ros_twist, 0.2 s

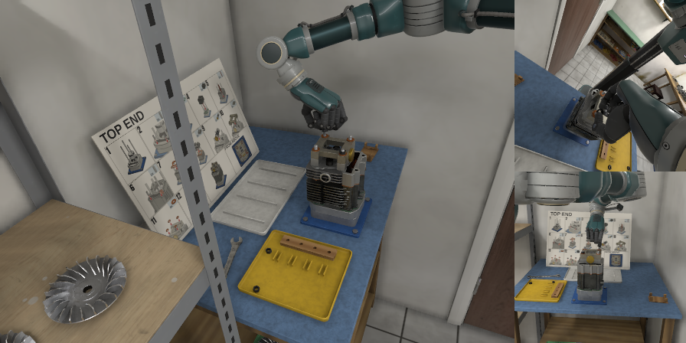R 531 -249 1016, -6 0 -100, -100 2 6, 2, tips 18 34 107, 18 57 107, 7 44 67, -10 42 60, -21 40 55. Base. Camera 307 493 1443, 41 -72 -57, -90 -43 -10

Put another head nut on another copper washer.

twist: {linear: {x: -0.001, y: -0.001, z: -0.020}, angular: {x: 0.00, y: 0.00, z: 0.00}}
gripper: {position: 0.000}
thumb: {thumb_x: 0.000, thumb_y: 0.000, thumb_z: 0.000}
index: {index_x: 0.000, index_y: 0.000, index_z: 0.000}
middle: {middle_x: 0.000, middle_y: 0.000, middle_z: 0.000}
ring: {ring_x: 0.000, ring_y: 0.000, ring_z: 0.000}
little: {little_x: 0.000, little_y: 0.000, little_z: 0.000}
cmd_vel: {linear: {x: 0.000, y: 0.000}, angular: {z: 0.00}}
